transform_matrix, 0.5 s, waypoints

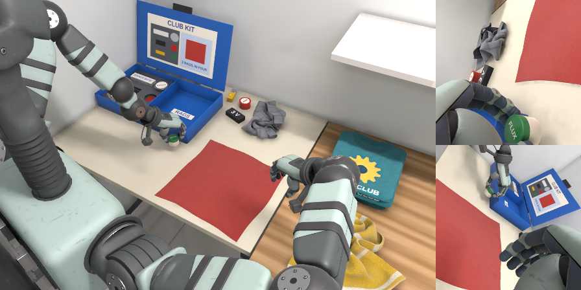R 441 -249 193, 5 16 -99, 30 94 17, 36, tips 12 15 104, 18 64 105, 3 64 105, -10 64 102. L 467 168 62, 10 15 -98, -93 37 -4, 26, tips 13 -20 104, 20 -58 105, 5 -58 105, -8 -36 47. Base. Camera -47 -505 853, 52 49 -70, 67 -74 -1
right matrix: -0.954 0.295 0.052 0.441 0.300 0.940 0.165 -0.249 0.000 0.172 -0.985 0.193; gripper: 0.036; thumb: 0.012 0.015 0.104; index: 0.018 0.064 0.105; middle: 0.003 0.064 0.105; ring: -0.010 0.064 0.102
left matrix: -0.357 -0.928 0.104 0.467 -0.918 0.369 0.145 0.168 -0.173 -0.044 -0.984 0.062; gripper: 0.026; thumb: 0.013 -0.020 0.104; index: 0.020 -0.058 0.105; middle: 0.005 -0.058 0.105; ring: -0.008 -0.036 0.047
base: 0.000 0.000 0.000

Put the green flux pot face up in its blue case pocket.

right matrix: -0.954 0.295 0.052 0.440 0.300 0.940 0.164 -0.249 -0.001 0.172 -0.985 0.193; index: 0.018 0.063 0.105
left matrix: -0.021 -0.990 0.141 0.484 -0.982 0.047 0.184 0.247 -0.188 -0.135 -0.973 0.106; gripper: 0.011; thumb: 0.014 -0.029 0.102; index: 0.019 -0.053 0.104; middle: 0.005 -0.054 0.104
